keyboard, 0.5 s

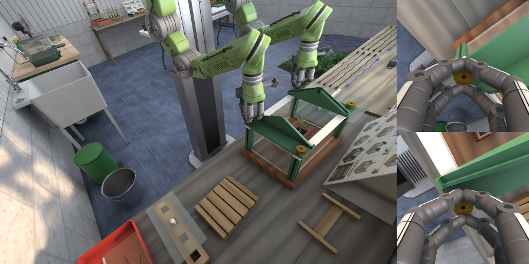R 120 452 527, 0 100 0, 21 0 -98, 0, tips 19 -6 147, 18 5 146, -18 8 146, -18 -3 145. L 361 456 708, 0 100 0, -2 0 -100, 0, tips 19 5 144, 18 -3 145, -18 -2 146, -18 3 146. Base. Camera 661, -11 68 73, 99 17 0

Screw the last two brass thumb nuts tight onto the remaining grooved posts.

R> d1 f1 s1 q37 z12 thumb 0 -19 5 index 0 21 6 middle 0 19 6 ring 0 -23 7 L> f1 q37 z15 thumb 0 15 4 index 0 -24 6 middle 0 -26 7 ring 0 26 7
